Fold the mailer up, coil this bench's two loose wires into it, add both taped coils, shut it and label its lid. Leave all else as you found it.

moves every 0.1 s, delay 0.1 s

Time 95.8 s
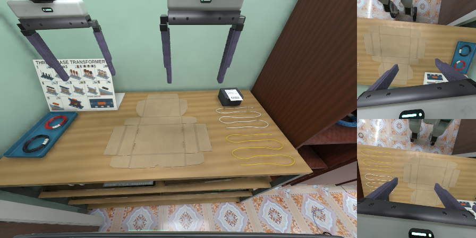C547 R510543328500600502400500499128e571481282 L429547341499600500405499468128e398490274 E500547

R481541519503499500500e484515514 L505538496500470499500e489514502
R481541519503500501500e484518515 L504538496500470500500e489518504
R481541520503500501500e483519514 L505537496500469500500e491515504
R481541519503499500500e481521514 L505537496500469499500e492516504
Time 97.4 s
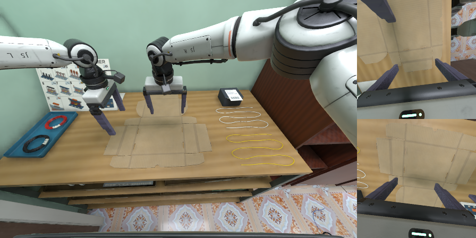C547 R487594351500599514400500496128e545508297 L435594336500600500504500400128e390508279 E500547

R498542506e497531508 L498542506500500500460e500525509
R497548507e495539508 L498548507
R497550506500499500500e495541505 L497550506
R498546506e493537502 L498546506501500500468
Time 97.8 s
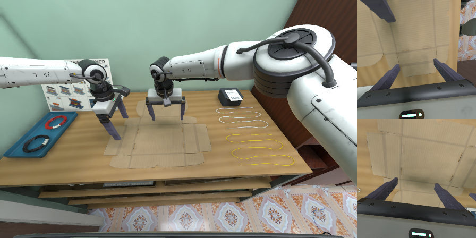C547 R487610353500599513400500496128e543521300 L434610338500600499504499400107e391517283 E500547

R498537505e494529499 L498537504
R498527502e495522499 L499527503e503509503
R499519500e499518500 L499519502e502510503
R500514499 L500514500
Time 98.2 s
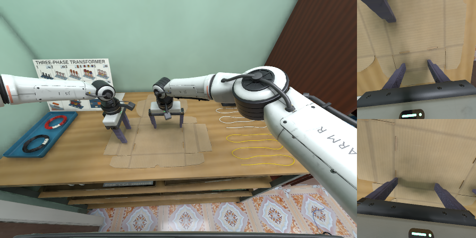C547 R486627355500599513400500496128e540534300 L433627340500600500504500400075e393524287 E500547

R501509500 L500508500
L500506500
hold
hold
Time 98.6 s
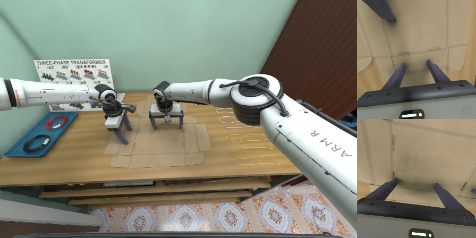C547 R485629356499599514400500495128e540537301 L433629341500600500504500400075e394527288 E500547

R502507489 L502505488
R504507476 L504505475e484505488
R506507463 L505505463
R506507457 L504505459
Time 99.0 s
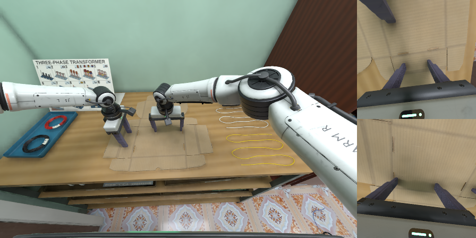C547 R487629350499599515400500496128e544534301 L434629335500600500504500400074e391527285 E500547

R506507460 L504505462
R505507465 L504505468
R503507478 L502505479e490505491
Le494506495
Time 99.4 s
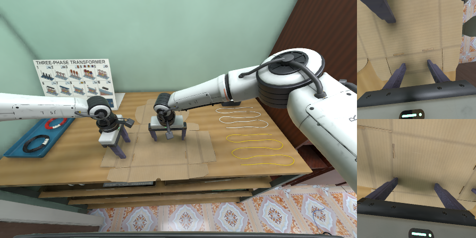C547 R488629336499599515400500496128e550526302 L436629321500600500504500400074e385527280 E500547

hold
R501507496
hold
hold
R501510496 L500493495
